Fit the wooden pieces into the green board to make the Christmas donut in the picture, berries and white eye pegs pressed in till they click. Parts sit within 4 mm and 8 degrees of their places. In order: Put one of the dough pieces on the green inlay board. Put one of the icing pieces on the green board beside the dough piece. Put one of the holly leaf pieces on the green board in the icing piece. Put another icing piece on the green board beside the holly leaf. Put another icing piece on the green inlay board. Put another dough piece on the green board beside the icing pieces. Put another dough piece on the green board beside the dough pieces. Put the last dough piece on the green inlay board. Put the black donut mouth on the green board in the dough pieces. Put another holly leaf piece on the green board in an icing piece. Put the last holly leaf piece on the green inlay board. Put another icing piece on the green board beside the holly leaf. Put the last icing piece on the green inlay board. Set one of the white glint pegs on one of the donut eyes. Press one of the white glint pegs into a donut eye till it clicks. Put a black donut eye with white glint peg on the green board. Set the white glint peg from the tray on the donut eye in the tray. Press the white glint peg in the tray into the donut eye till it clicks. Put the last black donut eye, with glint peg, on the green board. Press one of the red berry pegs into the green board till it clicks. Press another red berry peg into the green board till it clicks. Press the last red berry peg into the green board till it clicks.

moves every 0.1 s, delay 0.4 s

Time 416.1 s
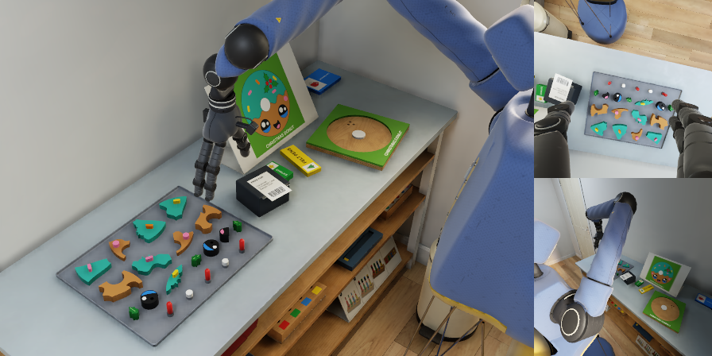C539 R476736550500600500451500413152t500408677i515590678m485590678e561632619

R501499499
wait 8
R501500499t500501500i500499500m500499500
R501506499t500509500i500491500m500491500
R501513499t500512500i500488500m500488500
R500521499t500511500i500489500m500489500
R500528499t500509499i500490499m500490499
R501537498t500507500i500489500m500489500e487520506
R501543499t500506500i500489500m500489500
R501544499t500506500i500489500m500489500
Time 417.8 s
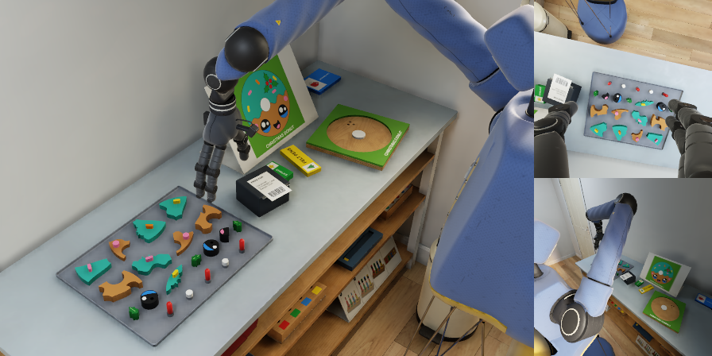C539 R476740550500600500451500413139t500418677i515580679m485580679e559635620

R501542499t500507500i500489500m500489500
R502537499t500507500i500489500m500489500
R501529499t500508500i500489500m500489500e490518503
R500519499t500508500i500489500m500489500e494511501
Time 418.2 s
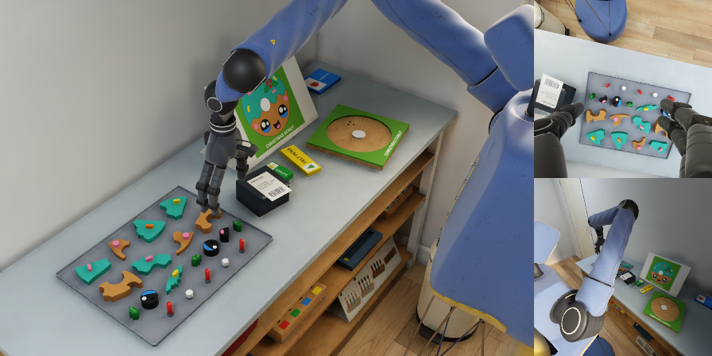C539 R476756549500600500451500413118t500427677i515567678m485567678e554644623

R501513499t500509499i500488496m500488496
R501506499t500509499i500488491m500488491
Rt500509500i500488486m500488486
R501499499t500509500i500488485m500488485
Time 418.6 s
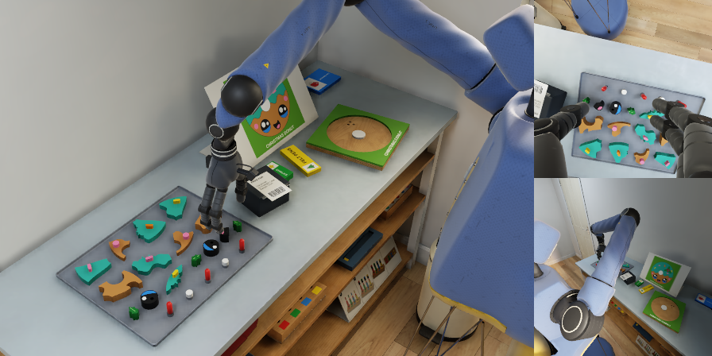C539 R476771550500600500451500413096t500436677i515554678m485554678e550651624

Rt500512493i500489490m500489490
Rt500512488i500490495m500490495
Rt500512485i500490499m500490499
R501498499t500512488i500495500m500495500
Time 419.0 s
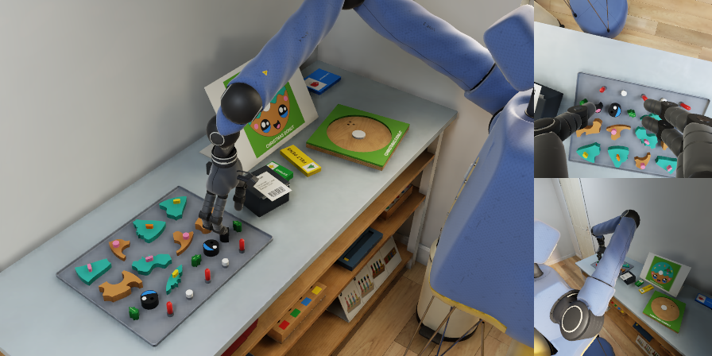C539 R476774549500600500451500413069t500446676i515538667m485538667e549652624

Rt500509493i500495500m500495500
R501498498t500507497i500495500m500495500
Rt500505499
Rt500505500
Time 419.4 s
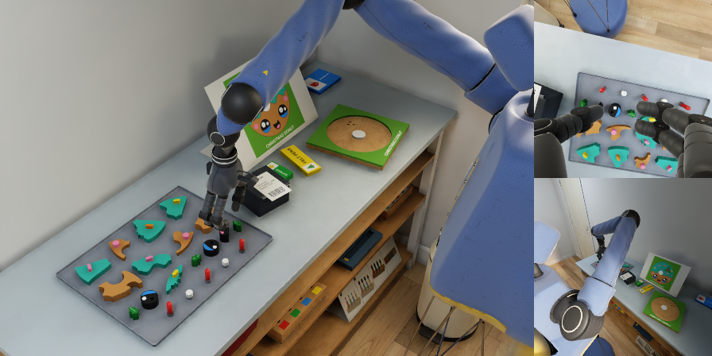C539 R476774549500600500451500413041t500462663i515526660m485526660e549652624

Rt500507500i500499500m500499500
hold
Rt500505500
R501498499t500501499i500498499m500498499
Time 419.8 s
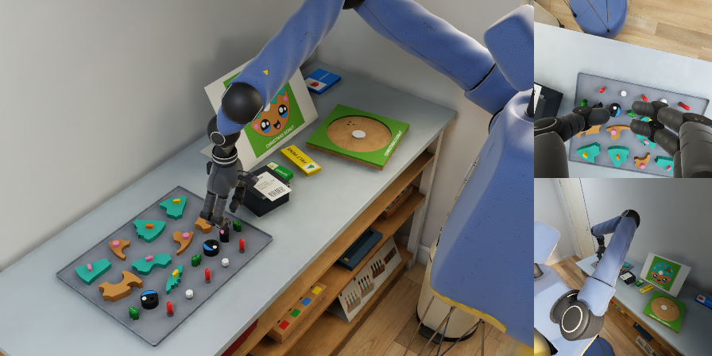C539 R476773549500600500451500413027t500471658i515521660m485521660e549652624

R501495499t500499500i500499500m500499500e499497500
R500489499t500501500i500501500m500501500e499492500
R500484499i500501501m500501501e498487500
R501481499i500501500m500501500e498483500
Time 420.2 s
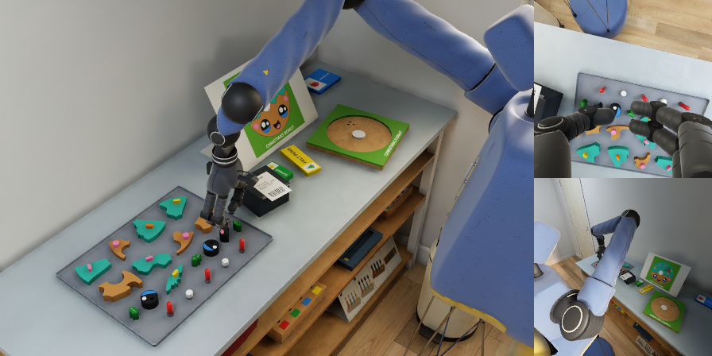C539 R476773549500600500451500413020t500478658i515520660m485520660e549652624

R501476499e499479500
R501472499e500478500
R501471499e501477500
R501475499e500479499
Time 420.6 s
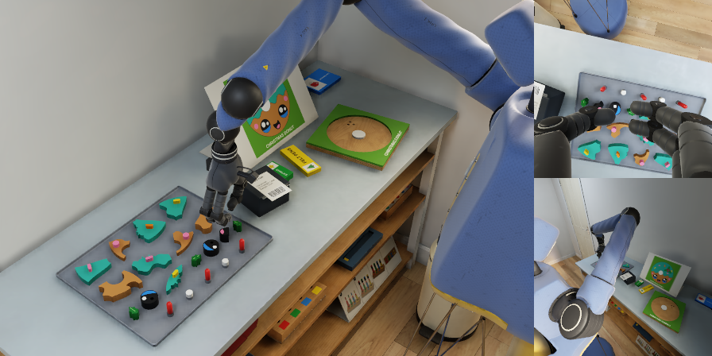C539 R476769549500600500451500413019t500478658i515520660m485520660e549646624

R501478499e499481499
R500480499e498483500
R500478499e498482500
R501479499e498482500
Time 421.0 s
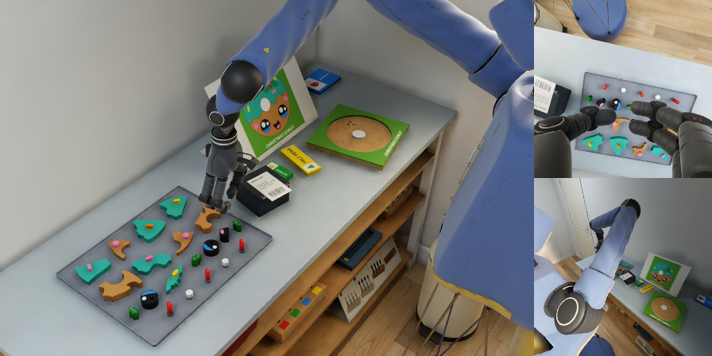C539 R476758549500600500451500413019t500479658i515520660m485520660e550636624

R501478499e499481500
R501478499e499481500
R501477499e499481500
R501478499e498481500
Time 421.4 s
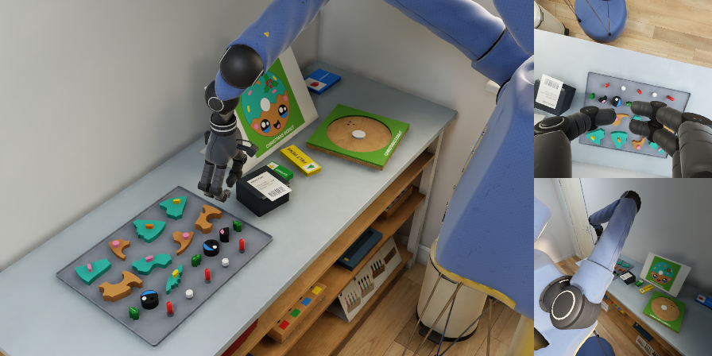C539 R476749549500600500451500413019t500479658i515520660m485520660e550627624

R501478499e498480500
R501476499e499479499
R501478499e499481499
R500478499e499482500
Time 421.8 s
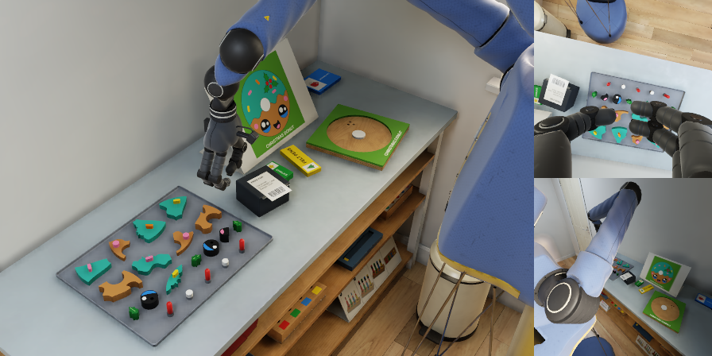C539 R476740549500600500451500413019t500479658i515520660m485520660e550618624

R500479499e498483500
R501478499e498481500
R501478499e499480500
R501479499e499481499
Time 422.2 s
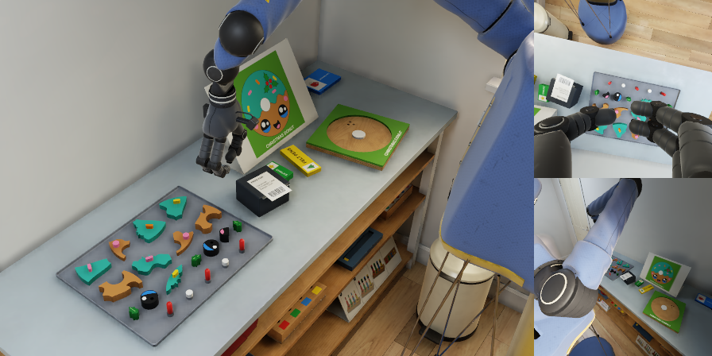C539 R476731549500600500451500413019t500479658i515520660m485520660e550609624

R501480499e498483499
R501480498e498483500
R501482498e497483500
R501487499e497487500
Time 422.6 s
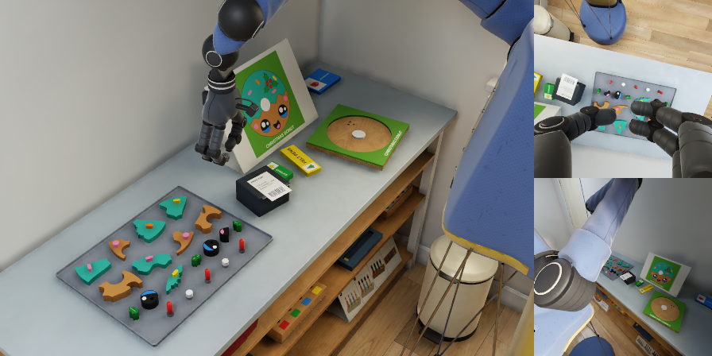C539 R476722549500600500451500413019t500479658i515520660m485520660e550600624

R501492499e498493500
hold
hold
hold
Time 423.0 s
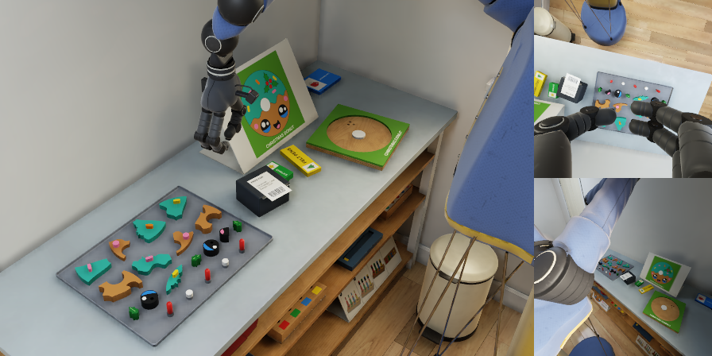C539 R476715549500600500451500413019t500479658i515520660m485520660e549593624

B500500505
B500500514
B500500526
B500500538
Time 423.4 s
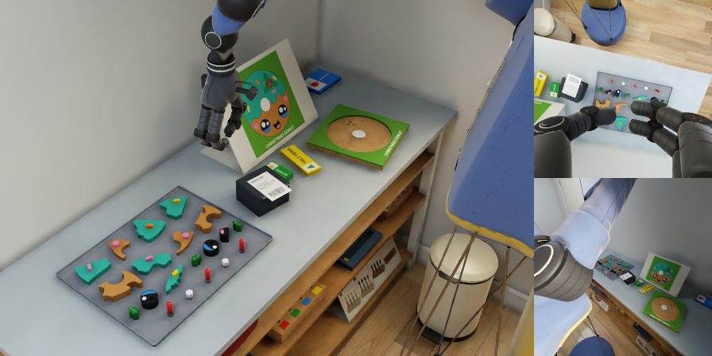C539 R476714549500600500451500413019t500479658i515520660m485520660e549592624

B500500549
B500500559
B500500568
B500500574
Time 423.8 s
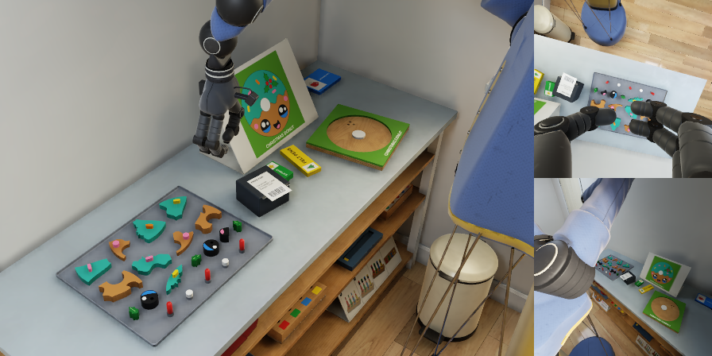C539 R475714537500600500457500410019t500479658i515520660m485520660e542592617

B500500577
B500500579
B500500580
B500500579
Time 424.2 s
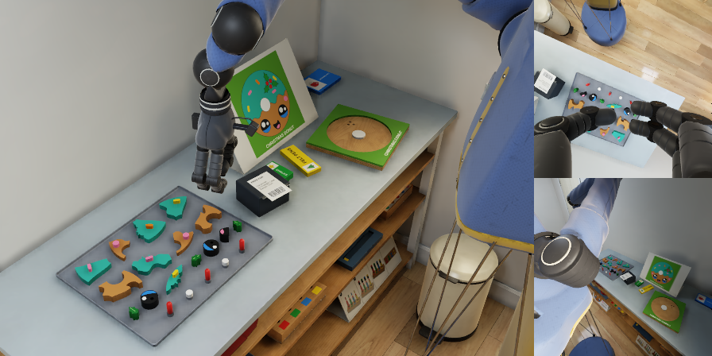C539 R476714503500600500475500403019t500479658i515520660m485520660e528592594

B500500575
B500500570
B500500561
B500500552
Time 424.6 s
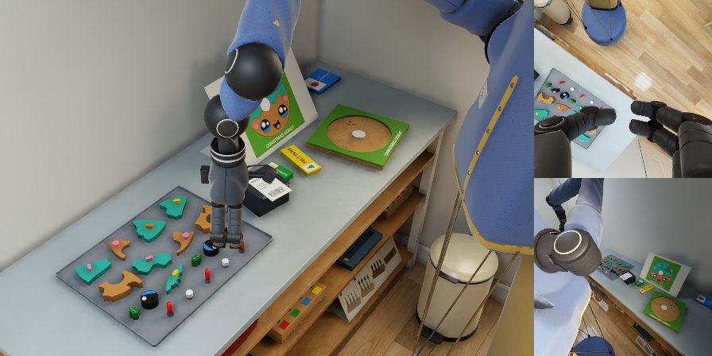C539 R487714463500600500498500400019t500479658i515520660m485520660e516592563

B500500542
B500500530
B500500518
hold
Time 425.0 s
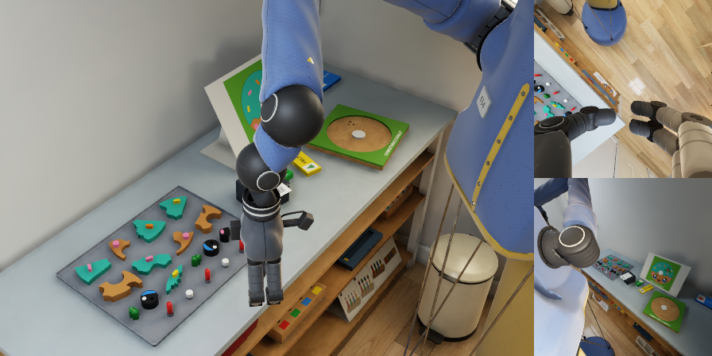C539 R501714433500600500516500401019t500479658i515520660m485520660e512592537

hold
hold
hold
hold
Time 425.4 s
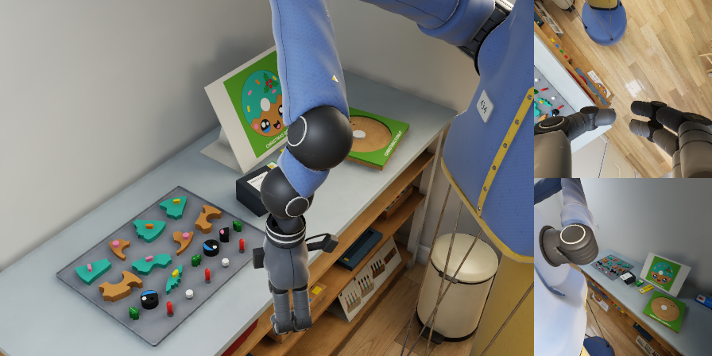C539 R507714424500600500522500402019t500479658i515520660m485520660e511592529

hold
hold
hold
hold
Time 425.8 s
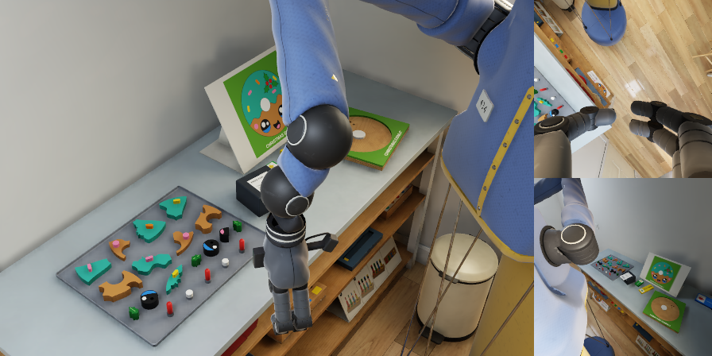C539 R507714424500600500522500402019t500479658i515520660m485520660e511592529

R498503507500502500500t500499500
R495508516500505500500
R491513526500508500500
R487516533500510500500
R483521542500512500500e480514535
R481525548500514500500e480515541
